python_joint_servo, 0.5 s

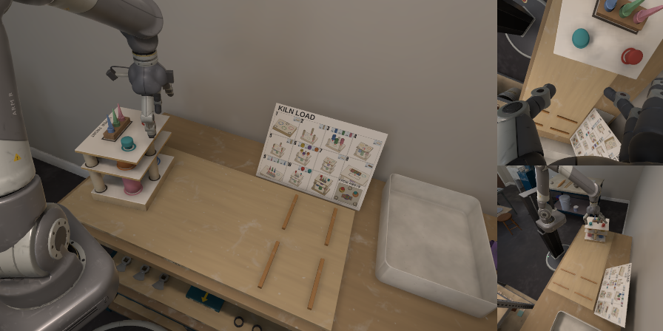R joints -45 11 -20 109 -15 70 -40, 484 220 1175, 2 1 -100, 72 70 2, 89, tips 0 -57 176, 30 123 159, 0 55 178, -30 124 157. Torso joints 850. Base. Camera 56 -460 1711, 59 44 -67, 66 -75 8
arm.servo_j([-0.785, 0.190, -0.345, 1.899, -0.257, 1.226, -0.702])
arm.gripper.move(0.089)
arm.move_thumb(0.000, -0.057, 0.176)
arm.move_index(0.030, 0.123, 0.159)
arm.move_middle(0.000, 0.055, 0.178)
arm.move_ring(-0.030, 0.124, 0.157)
torso.move(0.850)
base.move(0.000, 0.000, 0.000)

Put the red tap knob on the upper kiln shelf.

arm.servo_j([-0.685, -0.023, -0.405, 2.129, -0.346, 1.215, -0.819])
arm.gripper.move(0.090)
arm.move_index(0.030, 0.124, 0.158)
arm.move_middle(0.000, 0.056, 0.178)
